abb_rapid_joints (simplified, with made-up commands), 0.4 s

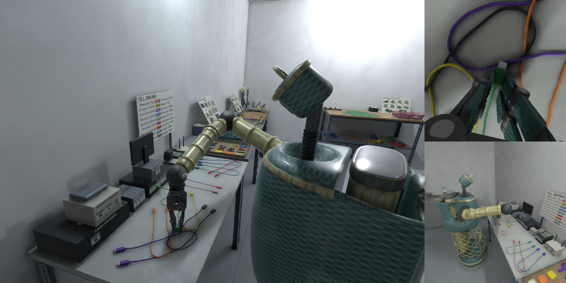R joints 106 15 74 120 -80 -68 -29, 495 145 823, -5 6 -100, 76 64 0, 16. Torso joints 521. Base. Camera -106 699 1474, 58 -76 -31, -79 -61 2
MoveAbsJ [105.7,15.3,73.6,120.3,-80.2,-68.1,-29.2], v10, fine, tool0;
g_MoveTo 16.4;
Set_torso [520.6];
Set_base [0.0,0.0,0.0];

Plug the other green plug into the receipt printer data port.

MoveAbsJ [109.7,15.4,77.5,118.4,-74.7,-71.1,-25.8], v200, fine, tool0;
g_MoveTo 0.1;
